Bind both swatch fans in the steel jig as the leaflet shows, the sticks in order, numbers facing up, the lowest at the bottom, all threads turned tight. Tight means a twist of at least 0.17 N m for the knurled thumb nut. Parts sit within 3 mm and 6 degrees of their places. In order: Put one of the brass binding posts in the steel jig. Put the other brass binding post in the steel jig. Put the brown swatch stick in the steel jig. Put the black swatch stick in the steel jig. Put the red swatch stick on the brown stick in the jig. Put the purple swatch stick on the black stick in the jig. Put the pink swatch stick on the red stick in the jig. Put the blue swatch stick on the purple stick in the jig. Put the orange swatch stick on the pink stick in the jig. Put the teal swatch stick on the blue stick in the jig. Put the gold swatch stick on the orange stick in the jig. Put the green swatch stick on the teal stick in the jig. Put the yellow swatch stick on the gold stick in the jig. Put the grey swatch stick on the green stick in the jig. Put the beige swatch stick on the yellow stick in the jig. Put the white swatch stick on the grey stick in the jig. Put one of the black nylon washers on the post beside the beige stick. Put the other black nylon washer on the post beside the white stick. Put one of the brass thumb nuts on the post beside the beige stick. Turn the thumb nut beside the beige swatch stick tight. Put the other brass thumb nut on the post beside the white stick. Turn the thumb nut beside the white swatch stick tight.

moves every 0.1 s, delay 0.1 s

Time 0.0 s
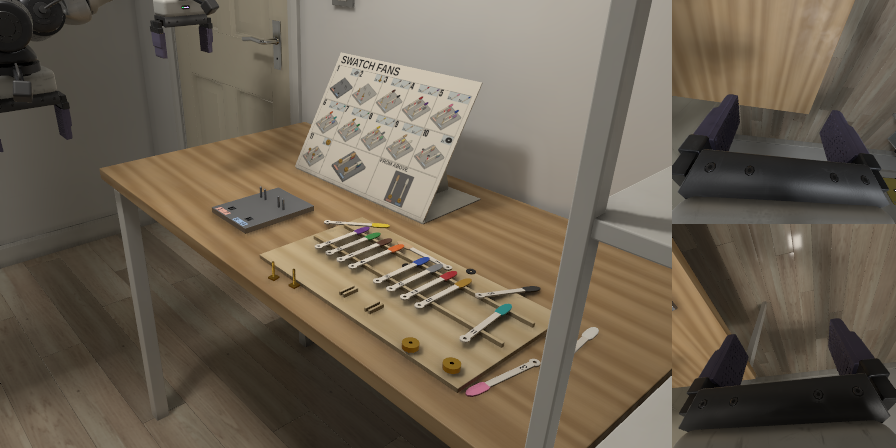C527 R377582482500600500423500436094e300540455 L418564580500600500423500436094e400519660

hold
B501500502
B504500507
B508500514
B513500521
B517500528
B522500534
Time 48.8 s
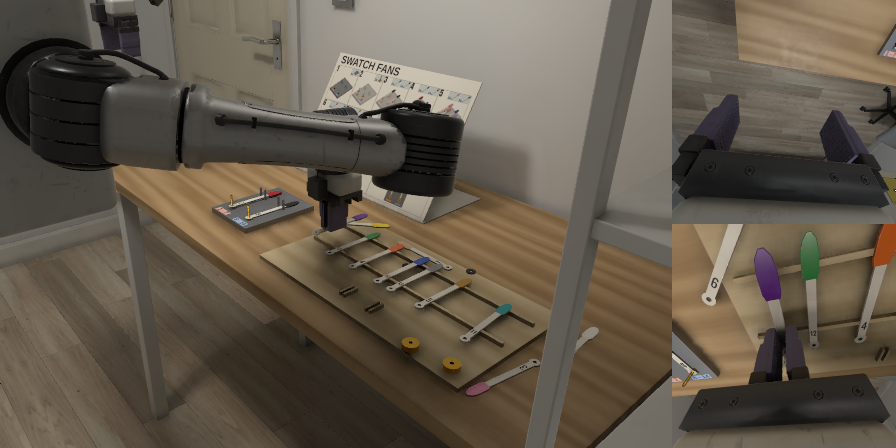C527 R498623499500600500564500423009e524562425 L383564582500600500563500423094e303519565

R464496532e490499540
R458499538
R455499540
R456500539500501500500
R461500534
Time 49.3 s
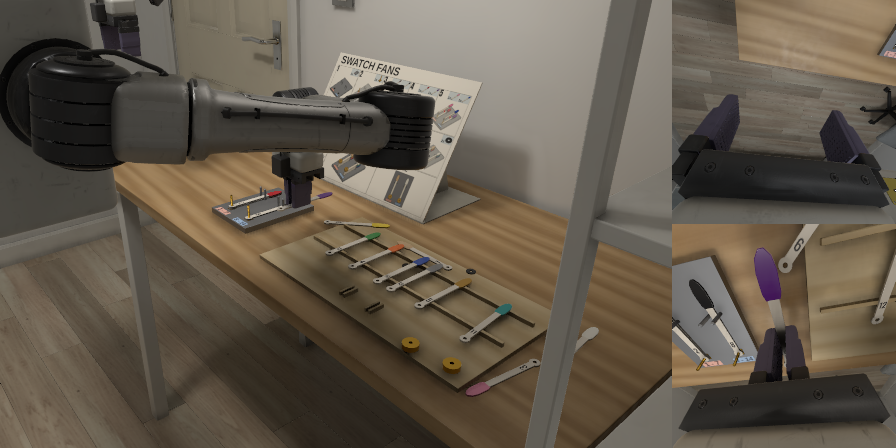C527 R477621517500600499564500423009e515563449 L383564582500600500563500423094e303519565

R469500528
R479500519501500500500
R488500511
R495500504
R498500501
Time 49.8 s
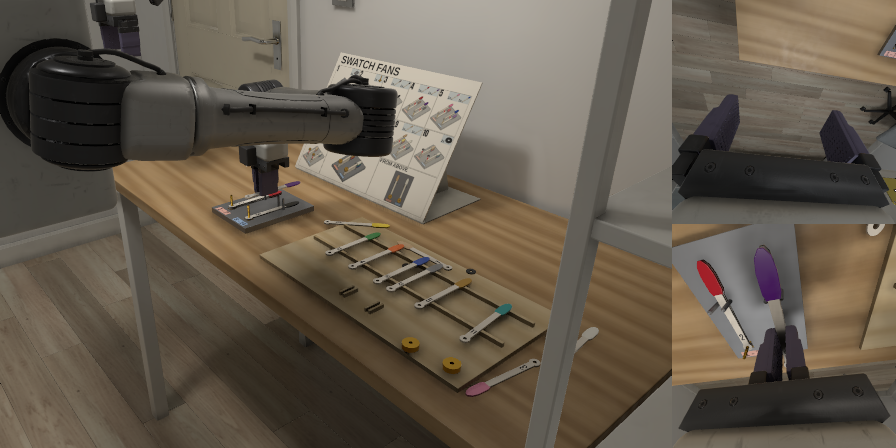C527 R464622528500600500564500423009e508564460 L383564582500600500563500423094e303519565

hold
hold
R501503500
R501507500500499500500
R501510500
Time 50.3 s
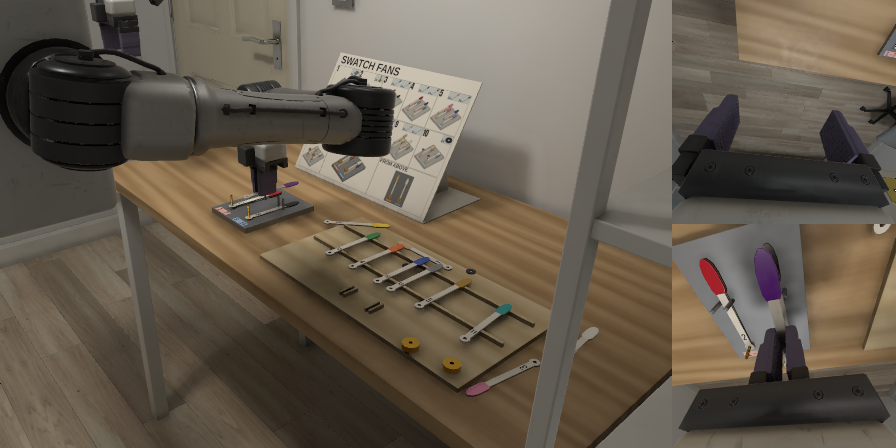C527 R464623528500600500564500423009e508565460 L383564582500600500563500423094e303519565

R500510500
R500508500
R500507500
R500509500
R500512500
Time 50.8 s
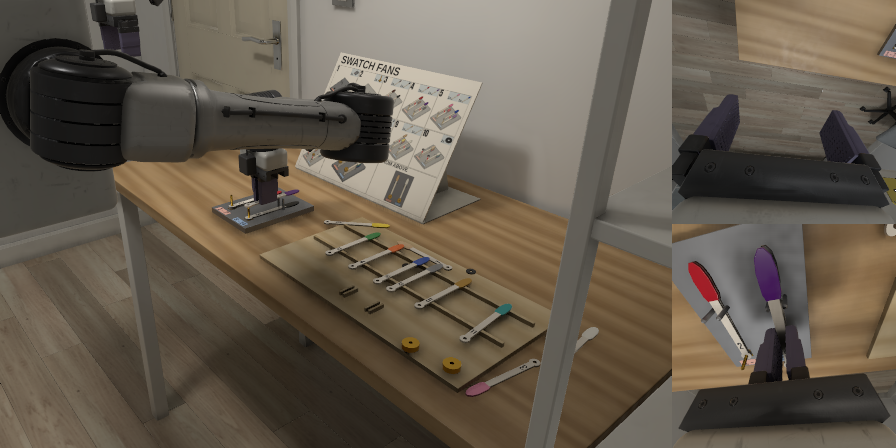C527 R464628528500600500564500423009e507568460 L383564582500600500563500423094e303519565

R499514500
R500514500
R500509500
hold
hold
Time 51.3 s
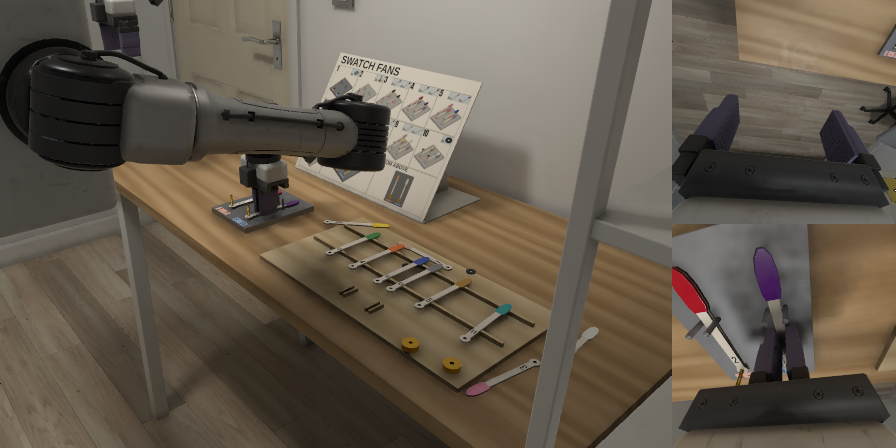C527 R464633528500600500564500423009e506570460 L383564582500600500563500423094e303519565

R500501500500500499510
R500501500500500499509
hold
R500500500
R500496500
R500490500
